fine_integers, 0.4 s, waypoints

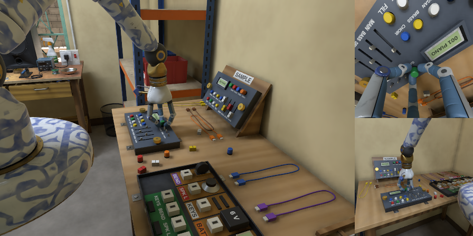R 465 270 40, 6 -3 -100, 94 34 4, 16, tips 0 -13 144, 12 11 145, -17 6 146. Base. Camera 269 -465 426, 30 85 -43, 95 -32 1
46508,27041,4021,17704,25218,156,1584,0,-1338,14416,1220,1071,14470,-1697,640,14566,0,0,0

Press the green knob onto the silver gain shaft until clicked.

45292,25209,6279,18639,24586,130,2475,0,-2006,14627,1678,1091,14629,-1871,916,14623,12,-1,-1
